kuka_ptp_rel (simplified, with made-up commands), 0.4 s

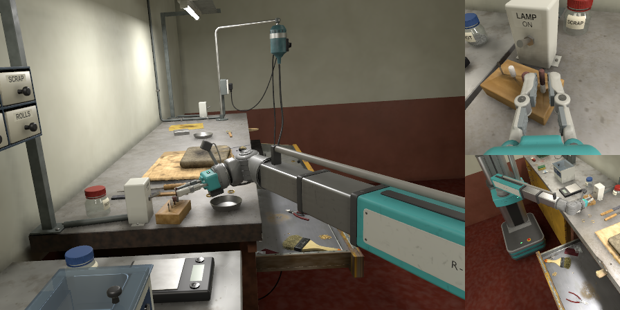R joints -29 138 138 78 -81 92, 644 549 286, -33 92 -20, 94 34 0, 11. Torso joints 493. Camera -307 380 605, 97 3 -24, 2 -100 -6

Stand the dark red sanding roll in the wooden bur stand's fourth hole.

PTP_REL {A1 3.60, A2 -2.9, A3 -2.9, A4 1.10, A5 -1.51, A6 -0.33}
GRIP(40.0)
SET_torso({t1 2.5})
